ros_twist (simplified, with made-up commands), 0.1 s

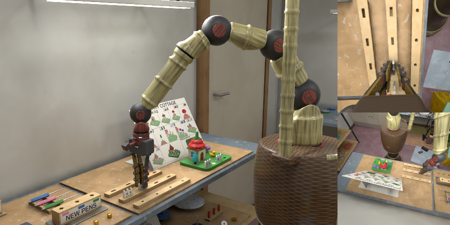R 397 514 57, 0 0 -100, -98 -21 0, 16. Base. Camera -771 1320 645, 76 -61 -21, -63 -78 -1

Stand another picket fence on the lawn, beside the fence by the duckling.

twist: {linear: {x: 0.000, y: 0.000, z: 0.000}, angular: {x: 0.00, y: 0.00, z: 0.00}}
gripper: {position: 0.000}
cmd_vel: {linear: {x: 0.000, y: 0.000}, angular: {z: 0.00}}
